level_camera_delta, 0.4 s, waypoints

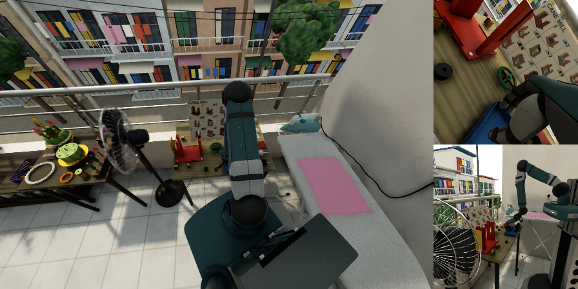R 53 851 496, 16 99 5, -30 0 95, 38, tips 15 18 125, 21 70 126, 5 71 125. Base. Head -30 53. Camera 905, 0 80 60, 100 0 0

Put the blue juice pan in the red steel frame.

R500501500500500500484t500508500i500490500m500492500
